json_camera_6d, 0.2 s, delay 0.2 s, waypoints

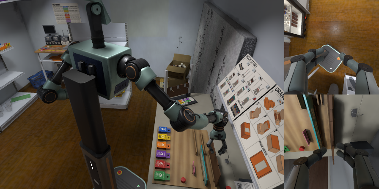R 452 348 1116, 2 96 26, 99 2 -15, 24, tips 0 -21 145, 12 20 147, -12 20 147. L -439 158 1442, -29 89 36, 9 -35 93, 39, tips 0 29 146, 12 -28 146, -12 -28 147. Base. Camera 1878, -3 -84 -55
{"right": {"position": [0.452, 0.348, 1.116], "rotation": [0.154, -0.263, 0.953, 0.988, 0.021, -0.154], "gripper": 0.024, "thumb": [0.000, -0.021, 0.145], "index": [0.012, 0.020, 0.147], "middle": [-0.012, 0.020, 0.147]}, "left": {"position": [-0.439, 0.158, 1.442], "rotation": [-0.954, -0.300, -0.022, 0.090, -0.352, 0.932], "gripper": 0.039, "thumb": [0.000, 0.029, 0.146], "index": [0.012, -0.028, 0.146], "middle": [-0.012, -0.028, 0.147]}, "base": [0.000, 0.000, 0.000]}

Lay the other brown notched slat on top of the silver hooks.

{"right": {"position": [0.456, 0.383, 1.131], "rotation": [0.153, -0.258, 0.954, 0.988, 0.032, -0.150], "gripper": 0.024, "thumb": [0.000, -0.021, 0.145], "index": [0.012, 0.021, 0.147], "middle": [-0.012, 0.020, 0.147]}, "left": {"position": [-0.439, 0.158, 1.443], "rotation": [-0.954, -0.299, -0.021, 0.090, -0.352, 0.931], "gripper": 0.040, "thumb": [0.000, 0.029, 0.146], "index": [0.012, -0.028, 0.146], "middle": [-0.012, -0.028, 0.147]}, "base": [0.000, 0.000, 0.000]}
